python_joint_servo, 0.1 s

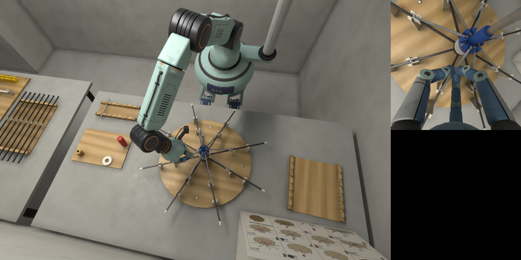R joints 18 38 80 25 74 -54, 488 -71 105, -19 44 -88, 92 40 0, 1, tips 0 -11 146, 6 4 146, -6 4 146. Torso joints 203. Base. Camera 793 63 929, -46 -14 -88, -20 98 -5
arm.servo_j([0.315, 0.664, 1.396, 0.438, 1.284, -0.934])
arm.gripper.move(0.001)
arm.move_thumb(0.000, -0.011, 0.146)
arm.move_index(0.006, 0.004, 0.146)
arm.move_middle(-0.006, 0.004, 0.146)
torso.move(0.203)
base.move(0.000, 0.000, 0.000)

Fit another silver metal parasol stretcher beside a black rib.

arm.servo_j([0.314, 0.672, 1.399, 0.439, 1.273, -0.938])
arm.gripper.move(0.000)
arm.move_thumb(0.000, -0.002, 0.142)
arm.move_index(-0.005, -0.003, 0.140)
arm.move_middle(0.004, -0.003, 0.140)
